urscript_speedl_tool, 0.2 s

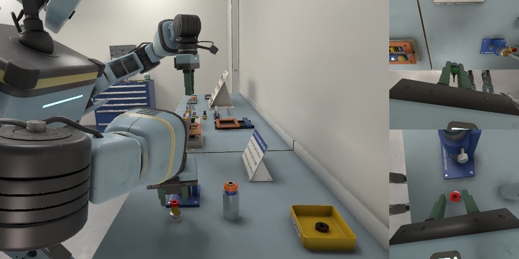R -65 332 628, -3 90 44, 100 0 8, 40. L -22 111 963, -1 100 0, -28 0 -96, 16. Base. Camera 386, -1 25 97, 100 4 0

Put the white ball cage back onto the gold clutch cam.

speedl(in_tool([-0.055, 0.002, 0.114, 0.00, 0.00, 0.00]), a=5) # right
rq_move(161) # right
speedl(in_tool([0.000, 0.000, 0.000, 0.00, 0.00, 0.00]), a=5) # left
rq_move(255) # left
set_base([0.000, 0.000, 0.00])
